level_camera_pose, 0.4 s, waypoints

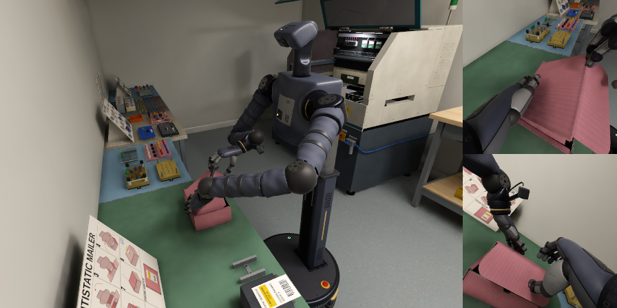R -79 575 966, -44 88 -19, -82 -48 -31, 48, tips 15 16 124, 21 78 125, 4 80 125, -12 80 121, -27 81 109. L -121 670 856, 36 84 40, 90 -20 -39, 30, tips 55 -104 74, 27 -143 96, 4 -154 102, -18 -145 97, -40 -123 85. Base. Camera 1613, -2 45 89, 100 5 0
R480644492456588481418452469048t500500500i500500500m500500500r500500500l500500500 L470667464536584540590480461030t500500500i500500500m500500500r500500500l500500500 B500500500

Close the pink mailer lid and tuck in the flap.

R477647490456588481418452469050t500498500i500501500 Ll500501500
